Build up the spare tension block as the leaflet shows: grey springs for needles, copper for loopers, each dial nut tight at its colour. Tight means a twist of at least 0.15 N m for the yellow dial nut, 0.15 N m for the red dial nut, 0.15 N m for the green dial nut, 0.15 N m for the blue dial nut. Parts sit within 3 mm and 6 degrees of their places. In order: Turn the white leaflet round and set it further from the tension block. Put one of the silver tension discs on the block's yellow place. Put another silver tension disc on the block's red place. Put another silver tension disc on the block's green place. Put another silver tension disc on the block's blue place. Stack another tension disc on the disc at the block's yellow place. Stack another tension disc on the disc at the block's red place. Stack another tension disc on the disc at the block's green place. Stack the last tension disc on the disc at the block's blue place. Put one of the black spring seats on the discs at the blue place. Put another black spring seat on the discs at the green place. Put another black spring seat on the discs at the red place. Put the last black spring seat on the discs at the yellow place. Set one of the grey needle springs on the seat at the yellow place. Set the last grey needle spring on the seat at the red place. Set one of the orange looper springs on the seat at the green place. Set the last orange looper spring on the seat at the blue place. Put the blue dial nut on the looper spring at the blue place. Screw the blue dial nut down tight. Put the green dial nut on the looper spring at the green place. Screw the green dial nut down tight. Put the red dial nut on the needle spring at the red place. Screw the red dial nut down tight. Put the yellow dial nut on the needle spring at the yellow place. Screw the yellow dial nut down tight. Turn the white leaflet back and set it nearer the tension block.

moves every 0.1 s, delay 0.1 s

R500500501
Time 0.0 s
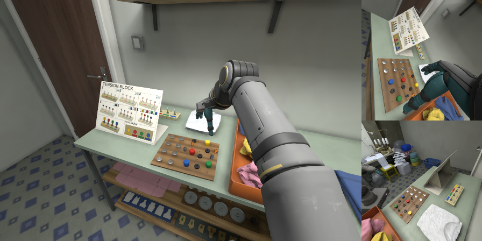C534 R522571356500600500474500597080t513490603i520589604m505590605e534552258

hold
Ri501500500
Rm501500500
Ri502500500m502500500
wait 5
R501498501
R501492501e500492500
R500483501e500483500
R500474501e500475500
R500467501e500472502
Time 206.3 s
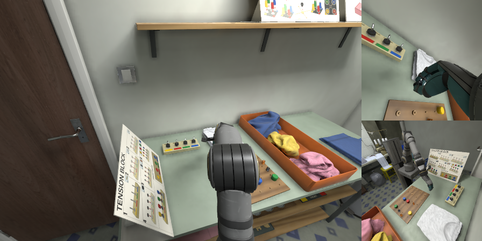C534 R545638398500600500518500598007t512530604i520550605m505549605e526559302

R435500529500493501500
R434500528501492501500
R434500527501492500500
R433500526501492500500
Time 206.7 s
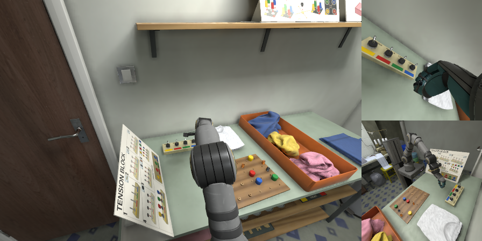C534 R523638408500600500510500600007t512530604i520550605m505550605e519564308

R433500525500493500500
R433500524500493500500
R436500522500493500500
R441500521501493500500
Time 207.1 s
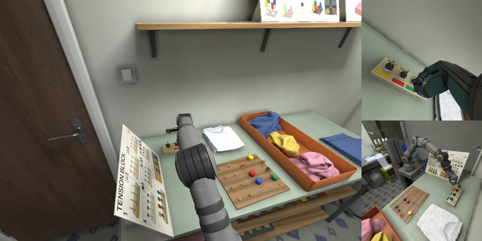C534 R502638417500600499502501600007t512530604i520550605m505550605e511571314

R450502518501494501500
R460505515501496501500
R474510510
R486513505
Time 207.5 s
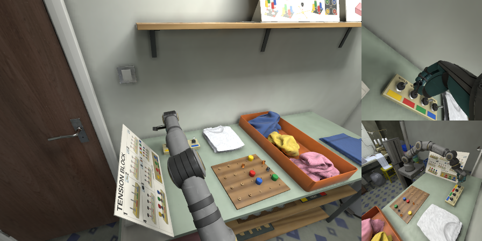C534 R485639423500600500496500600007t512530604i520550605m505550605e506581320

R495511502
hold
hold
hold
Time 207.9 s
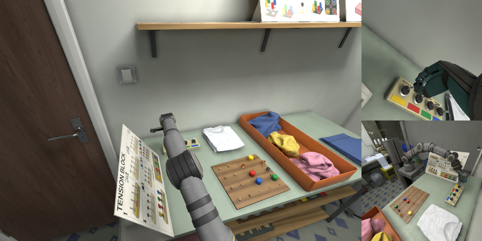C534 R483642423500600500495500600007t512530604i520550605m505550605e504585321

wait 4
R501499499
hold
hold
hold
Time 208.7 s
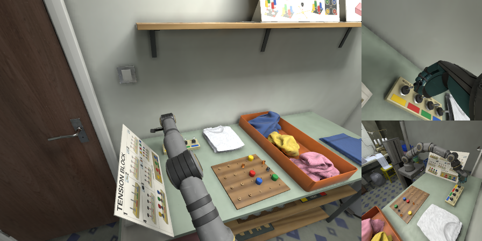C534 R483642423500600500495500600007t512530604i520550605m505550605e504585321

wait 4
R501501500
R501503500
R501505500
R500506500
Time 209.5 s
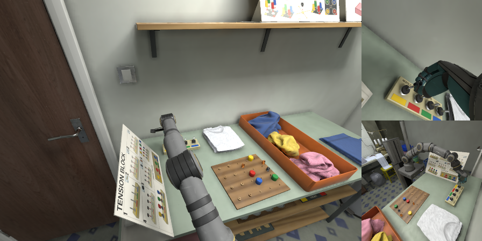C534 R483643423500600500495500600007t512530604i520550605m505550605e504585321

R500506500
R500505500
R501504500
R501504500
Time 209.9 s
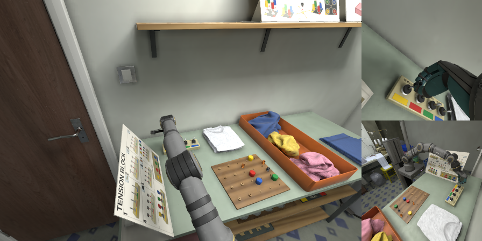C534 R483645423500600500495500600007t512530604i520550605m505550605e504585321

R501505500
R501506500
R501507500
R500509500
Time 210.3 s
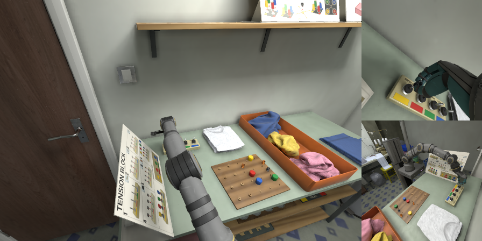C534 R483646423500600500495500600007t512530604i520550605m505550605e504586322

R500508500
R500508500
R501507500
R501508500
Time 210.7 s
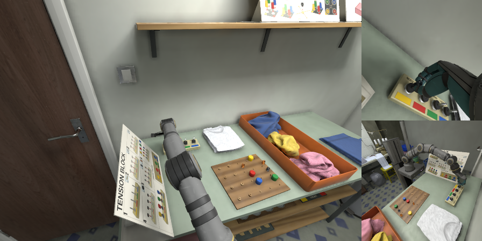C534 R483649423500600500495500600007t512530604i520550605m505550605e504586322

R501509500
R501510500
hold
hold
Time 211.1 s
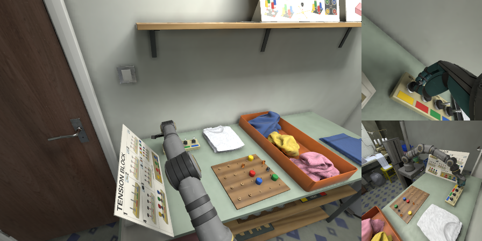C534 R483652423500600500495500600007t512530604i520550605m505550605e503587322

Rt500507498i499494497
R500500500
hold
hold
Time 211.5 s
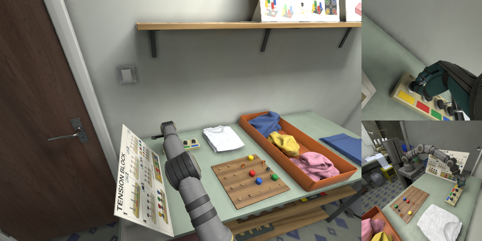C534 R483653423500600500495500600007t511529604i520549604m505549605e503588322

R501499500500499500500t501504499i499498500m500498499
R501499500500498500500t501500500i500501500m500500501
R501499500500497500500t500499500i500501500m500501500
R501498500t500499500i500501500m500502500
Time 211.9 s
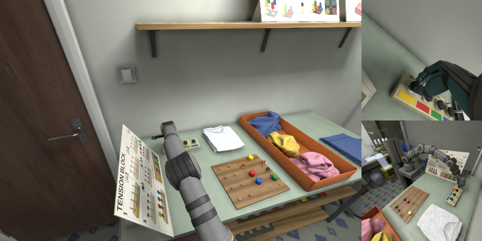C534 R483653423500600500494500600009t511528604i520550605m505550605e503588322

R500488500t500498500i500502500m500503500
R502476499t500497500i500503500m500503500
R510465497500501500500t501494500i500507500m500506500
R523462494500502500500e506477488
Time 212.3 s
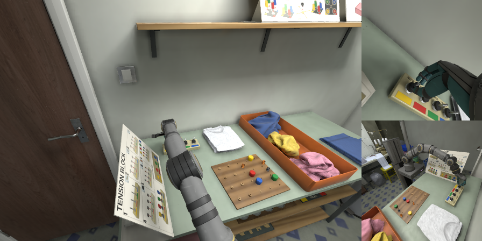C534 R483649423500600500493500600015t511525604i520552604m505553605e504586322

R540468489500504500500t501496500i500504501m500504500
R553477485500506500500i500502501
R563486482499507500500
R567493481499507500500
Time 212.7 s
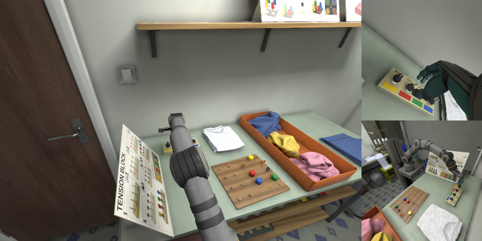C534 R496639420500600501497499600025t512521604i520558605m505558605e507577318

R568497480499507500500
R568499480500508500500
R568500480500508500500
R568500480499508500500
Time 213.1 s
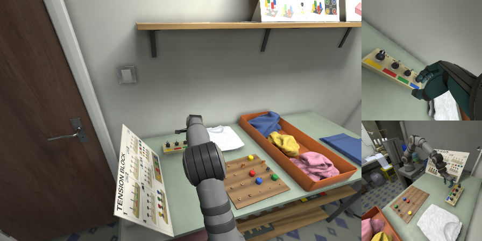C534 R515638414500600500504500600025t512521604i520558606m505558605e515568312

R568500480499507500500
R568500481499507499500
R568500481500507499500
R568500481500508500500
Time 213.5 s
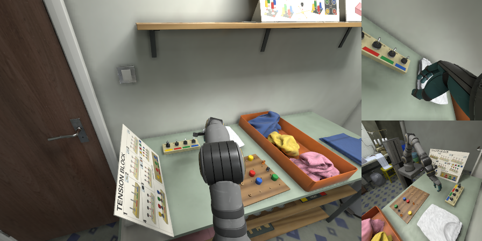C534 R540638406500600500514500599025t512521604i520558606m505558605e523563308

R569499480500508500500
R569499480500508500500
R568500480499507500500
R568500481500507500500
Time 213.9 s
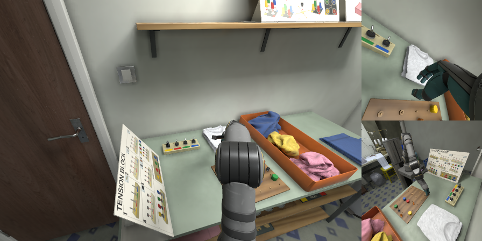C534 R559638400500600500521500598025t512521604i520558606m505558605e531561306

R568500481500507500500
R568500481500508499500
R568500480500508499500
R567500480500508500500
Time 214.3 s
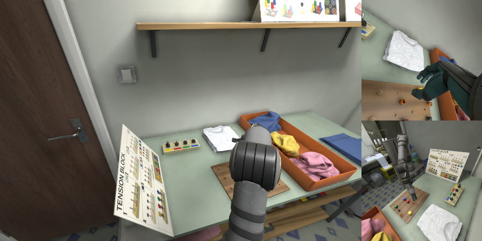C534 R582638394500600500529500596025t512521604i520558606m505558605e539561306

R567500481500507500500
R566503481500507500500
R560511483500507500500
R550521485500507500500
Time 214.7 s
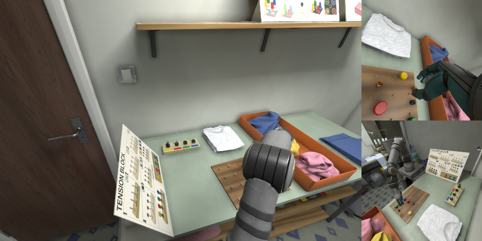C534 R606638386500600500538500592025t512521604i520558606m505558605e548564307

R535530490
R522533494500503499500
R511530497500502499500
R504524498e505508507
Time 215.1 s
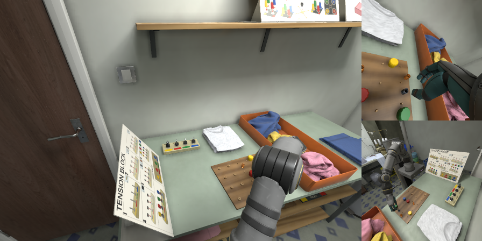C534 R618647383500600500543500590025t512521604i520558606m505558605e556569309

R501515499
hold
hold
hold
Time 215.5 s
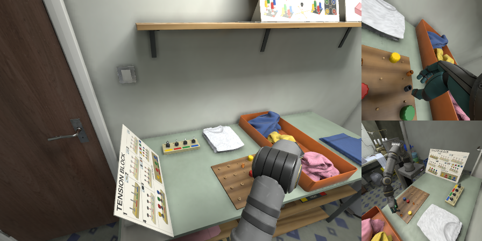C534 R619653382500600500544500590025t512521604i520558606m505558605e557571311

hold
hold
hold
R499500501
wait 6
R499508500
R498517500
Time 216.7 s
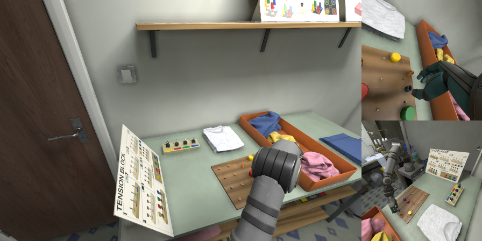C534 R618653383500600500544500590025t512521604i520558606m505558605e557572311

R498524500
R499524500
R499520501
R500516500
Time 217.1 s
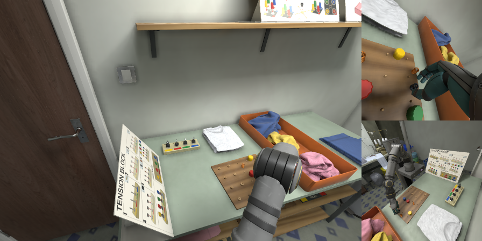C534 R618659383500600500544500590025t512521604i520558606m505558605e559573312

hold
hold
R500501500
hold
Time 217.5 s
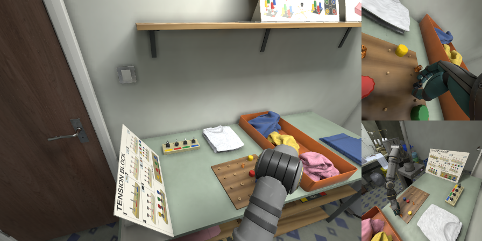C534 R618663383500600500544500590025t512521604i520558606m505558605e560575312

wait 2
Rt501505500i500494500m500495500
hold
Ri500494500m500495500
Rt500504500i500494500m500495500
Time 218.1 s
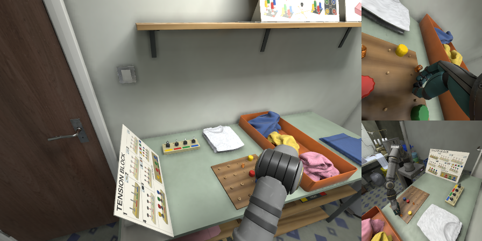C534 R618663383500600500544500590016t513524604i520553606m505554605e560575312

Ri500495500m500495500
Rt500503500m500495500
Rt500501500m500499500
Rt500504499i500497499m500499499
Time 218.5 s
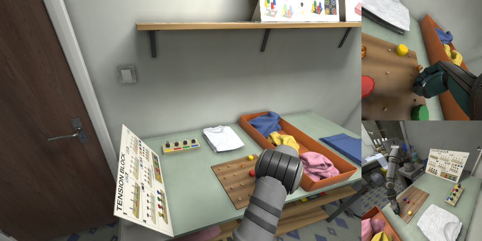C534 R618663383500600500544500590010t513527605i520549606m505549606e560575312

Rt501508497i499495498m500497498
Rt501511497i499494498m500496498
R500497500t501509497
R500490500t501509497i499494498m500495498
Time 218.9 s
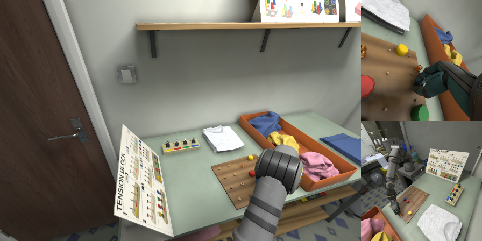C534 R618663383500600500544500590007t513528604i520548605m505549605e560575312

R499480501
R499470501
R494461502500498500500
R487453504500496500500
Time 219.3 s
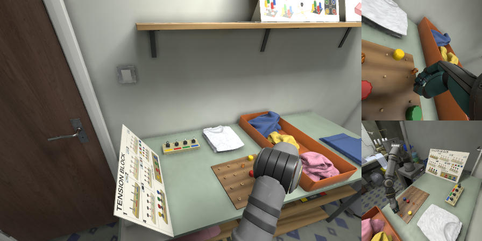C534 R618658383500600500544500590007t513528604i521547605m505549605e559573311

R474451509500494500500
R459456514500494500500
R446467519500493500500
R437480522499493500500
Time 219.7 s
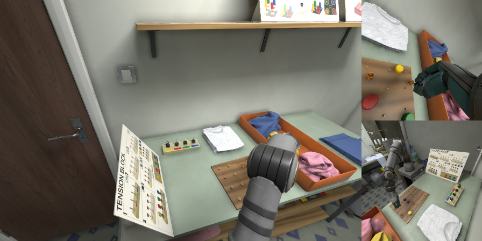C534 R609642386500600500538500592007t513528604i521547605m505549605e552567308

R432490524499492500500
R430496525500492501500
R430498525500492501500
R430499524500492501500
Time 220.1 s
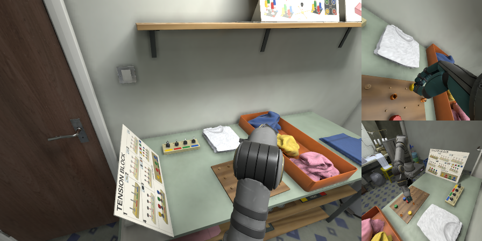C534 R587638394500600500530500595007t513528604i521547605m505549605e542563307

R430500524500492500500
R430500524500492500500
R430500525500492500500
R430500525500492500500
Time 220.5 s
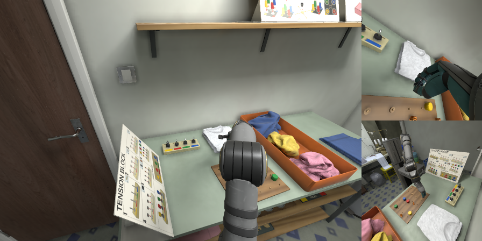C534 R564638402500600500521500598007t513528604i521547605m505549605e535563308

R429500524500492500500
R429500524500492500500
R430499524500492500500
R430500524500492501500
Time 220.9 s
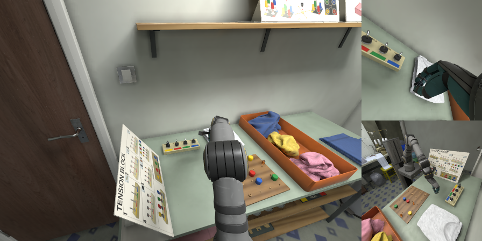C534 R544638409500600500513500599007t513528604i521547605m505549605e526565311

R430500524500492501500
R430500524501492501500t502509498i498494498
R432500524501493500500
R435500522501493500500
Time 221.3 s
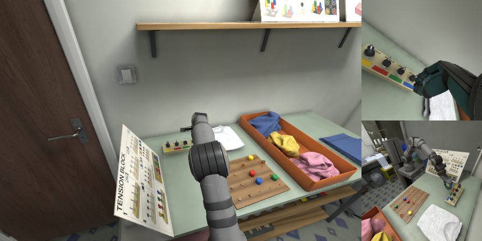C534 R519638418500600500503500600007t513528604i520547605m505548605e519571316

R443502520500494500500
R452505516500495500500
R465510512
R479514507
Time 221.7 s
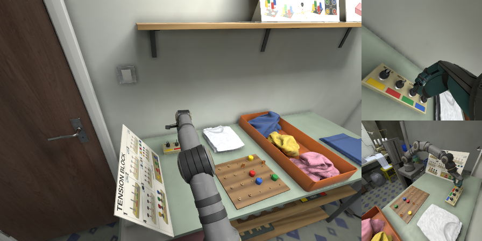C534 R500639425500600499497501600007t513528604i520547606m505548605e512580321

R491514503
R497510501
hold
hold
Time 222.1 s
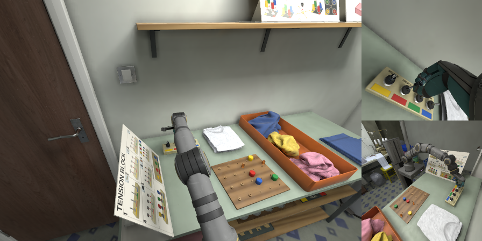C534 R496643426500600500496500600007t513528604i520547606m505548605e510584323

hold
R501499500
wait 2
R502499500
hold
Rt501510497m500497499
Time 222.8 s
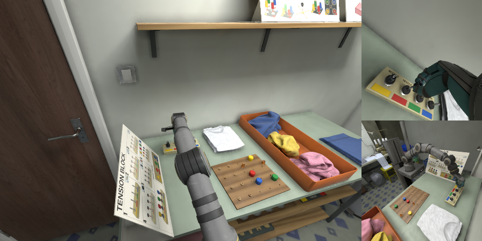C534 R496643426500600500496500600007t513528604i520547606m505548605e510584323

hold
hold
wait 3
R501501501
R500503501
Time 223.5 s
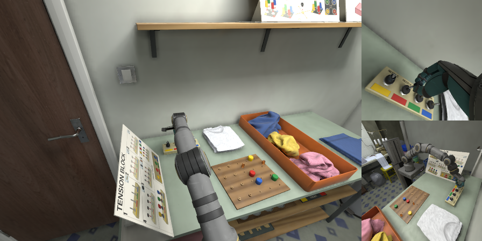C534 R497643426500600500496500600007t513528604i520547606m505549605e510584323

R500504501
R500505501
R501504501
R501504501
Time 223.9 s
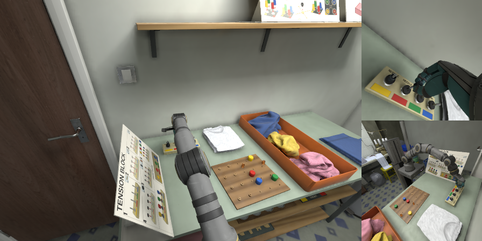C534 R497644427500600500496500600007t513528604i520547606m505549605e510585324

R501504500
R500505500
R500505500
R500506500
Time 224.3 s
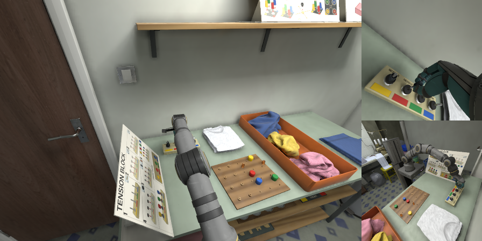C534 R497646427500600500496500600007t513528604i520547606m505549605e510585324

R501507500
R501509500
R501509500e496504500
R501508500
